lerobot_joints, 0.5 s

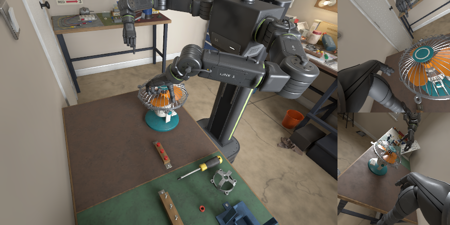R joints 82 68 -79 99 112 -66 -44, 500 -270 244, 0 0 -100, 35 94 0, 60, tips 13 -10 103, 13 88 104, 5 36 63, -8 34 55, -18 33 50. L joints 85 47 -82 91 97 -58 -18, 571 141 239, 0 0 -100, -51 86 0, 81, tips 13 11 103, 19 -87 105, 5 -87 105, -8 -34 56, -18 -33 50. Torso joints 733. Base. Camera 848 593 651, -42 -60 -68, -85 53 6
{"right_j1.pos": 82.5, "right_j2.pos": 68.4, "right_j3.pos": -78.9, "right_j4.pos": 98.9, "right_j5.pos": 112.4, "right_j6.pos": -66.3, "right_j7.pos": -44.0, "right_grip.pos": 75, "right_thumb_x.pos": 12.6, "right_thumb_y.pos": -10.5, "right_thumb_z.pos": 103.2, "right_index_x.pos": 12.6, "right_index_y.pos": 88.3, "right_index_z.pos": 104.0, "right_middle_x.pos": 5.1, "right_middle_y.pos": 36.1, "right_middle_z.pos": 62.9, "right_ring_x.pos": -8.3, "right_ring_y.pos": 33.8, "right_ring_z.pos": 55.4, "right_little_x.pos": -17.9, "right_little_y.pos": 32.9, "right_little_z.pos": 50.0, "left_j1.pos": 85.1, "left_j2.pos": 46.8, "left_j3.pos": -82.4, "left_j4.pos": 91.4, "left_j5.pos": 97.5, "left_j6.pos": -58.3, "left_j7.pos": -18.1, "left_grip.pos": 100, "left_thumb_x.pos": 12.9, "left_thumb_y.pos": 10.8, "left_thumb_z.pos": 103.1, "left_index_x.pos": 19.3, "left_index_y.pos": -86.6, "left_index_z.pos": 105.2, "left_middle_x.pos": 5.2, "left_middle_y.pos": -86.7, "left_middle_z.pos": 105.3, "left_ring_x.pos": -8.1, "left_ring_y.pos": -34.1, "left_ring_z.pos": 55.7, "left_little_x.pos": -17.7, "left_little_y.pos": -32.6, "left_little_z.pos": 50.0, "t1.pos": 733.1, "forward.pos": 0.0, "left.pos": 0.0, "turn_left.pos": 0.0}

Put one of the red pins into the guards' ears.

{"right_j1.pos": 82.5, "right_j2.pos": 68.3, "right_j3.pos": -78.9, "right_j4.pos": 98.8, "right_j5.pos": 112.4, "right_j6.pos": -66.3, "right_j7.pos": -44.0, "right_grip.pos": 74, "right_thumb_x.pos": 12.6, "right_thumb_y.pos": -11.1, "right_thumb_z.pos": 102.9, "right_index_x.pos": 12.6, "right_index_y.pos": 88.4, "right_index_z.pos": 104.3, "right_middle_x.pos": 5.1, "right_middle_y.pos": 36.1, "right_middle_z.pos": 62.8, "right_ring_x.pos": -8.4, "right_ring_y.pos": 33.8, "right_ring_z.pos": 54.5, "right_little_x.pos": -17.7, "right_little_y.pos": 32.9, "right_little_z.pos": 50.1, "left_j1.pos": 80.7, "left_j2.pos": 46.6, "left_j3.pos": -82.1, "left_j4.pos": 85.2, "left_j5.pos": 98.9, "left_j6.pos": -56.3, "left_j7.pos": -26.2, "left_grip.pos": 76, "left_thumb_x.pos": 12.9, "left_thumb_y.pos": -5.3, "left_thumb_z.pos": 104.5, "left_index_x.pos": 19.7, "left_index_y.pos": -77.5, "left_index_z.pos": 105.5, "left_middle_x.pos": 5.2, "left_middle_y.pos": -76.9, "left_middle_z.pos": 105.2, "left_ring_x.pos": -8.1, "left_ring_y.pos": -34.1, "left_ring_z.pos": 55.8, "left_little_x.pos": -17.6, "left_little_y.pos": -32.7, "left_little_z.pos": 50.0, "t1.pos": 733.1, "forward.pos": -0.1, "left.pos": -0.1, "turn_left.pos": 0.0}
